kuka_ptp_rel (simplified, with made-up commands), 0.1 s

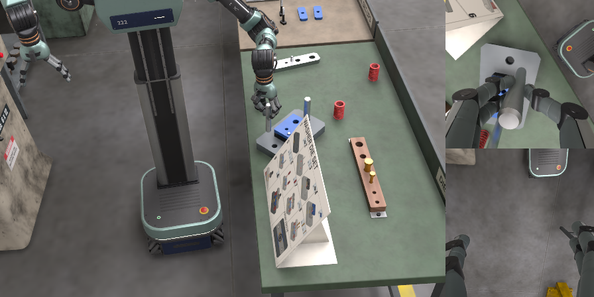R joints -7 146 123 -41 56 111, 398 -330 1360, 0 0 -100, 0 100 0, 126, tips 0 -75 146, 12 74 147, -12 74 147. L joints 3 42 111 41 -107 59, 428 406 1098, 5 5 -100, -71 -70 -7, 8, tips 0 12 144, 12 -13 146, -12 -13 146. Torso joints 940. Base. Camera 1863 133 2358, -71 5 -70, 14 99 -7

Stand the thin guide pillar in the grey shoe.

R: PTP_REL {A1 -0.09, A2 0.18, A3 -0.04, A4 0.17, A5 -0.10, A6 -0.10}
L: PTP_REL {A1 1.97, A2 -1.74, A3 -3.96, A4 -2.11, A5 0.94, A6 -2.86}
L: GRIP(0.0)
